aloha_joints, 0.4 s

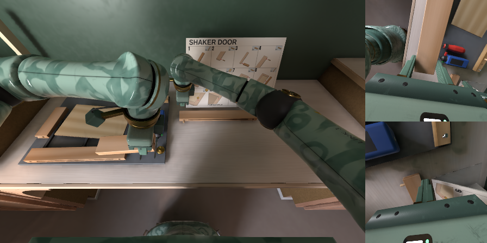R joints 84 2 -77 59 90 -101 -3, 624 0 823, 21 1 -98, 98 0 21, 0. L joints 99 26 -84 128 140 -135 65, 368 105 932, 6 19 -98, 100 4 7, 50. Torso joints 244. Base. Head 0 53. Camera 181 0 1270, 60 0 -80, 0 -100 0
[1.734, 0.454, -1.474, 2.240, 2.449, -2.361, 1.134, 0.45, 1.468, 0.030, -1.343, 1.034, 1.572, -1.764, -0.056, 0.00, 0.244, 0.000, 0.000, 0.000, 0.000, 0.922]

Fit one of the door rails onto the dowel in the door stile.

[1.696, 0.310, -1.502, 2.288, 2.352, -2.384, 0.784, 0.36, 1.467, 0.030, -1.343, 1.035, 1.571, -1.763, -0.056, 0.00, 0.244, 0.000, 0.000, 0.000, -0.001, 0.922]
